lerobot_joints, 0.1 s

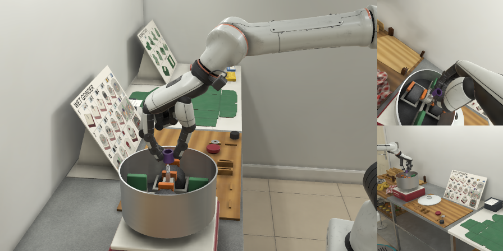R joints -13 -8 106 -16 53 -11, 577 136 1067, 0 0 -100, 98 18 -1, 17, tips 21 45 176, 34 84 179, 9 83 177, -14 61 80, -31 60 73. Torso joints 398. Base. Camera 264 991 1541, 27 -87 -41, -95 -30 1
{"j1.pos": -13.1, "j2.pos": -8.1, "j3.pos": 105.7, "j4.pos": -16.3, "j5.pos": 53.3, "j6.pos": -10.7, "grip.pos": 13, "thumb_x.pos": 20.7, "thumb_y.pos": 45.3, "thumb_z.pos": 176.3, "index_x.pos": 33.7, "index_y.pos": 84.3, "index_z.pos": 178.6, "middle_x.pos": 9.4, "middle_y.pos": 83.3, "middle_z.pos": 177.4, "ring_x.pos": -14.2, "ring_y.pos": 60.5, "ring_z.pos": 79.8, "little_x.pos": -31.4, "little_y.pos": 59.6, "little_z.pos": 72.7, "t1.pos": 398.4, "forward.pos": 0.0, "left.pos": 0.0, "turn_left.pos": 0.0}

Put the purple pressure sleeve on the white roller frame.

{"j1.pos": -13.0, "j2.pos": -8.0, "j3.pos": 106.0, "j4.pos": -16.1, "j5.pos": 52.9, "j6.pos": -10.6, "grip.pos": 1, "thumb_x.pos": 22.8, "thumb_y.pos": 55.0, "thumb_z.pos": 174.4, "index_x.pos": 31.9, "index_y.pos": 75.0, "index_z.pos": 175.8, "middle_x.pos": 9.4, "middle_y.pos": 82.0, "middle_z.pos": 177.0, "ring_x.pos": -14.4, "ring_y.pos": 60.8, "ring_z.pos": 79.3, "little_x.pos": -30.9, "little_y.pos": 59.6, "little_z.pos": 72.7, "t1.pos": 398.3, "forward.pos": -0.1, "left.pos": -0.1, "turn_left.pos": 0.0}
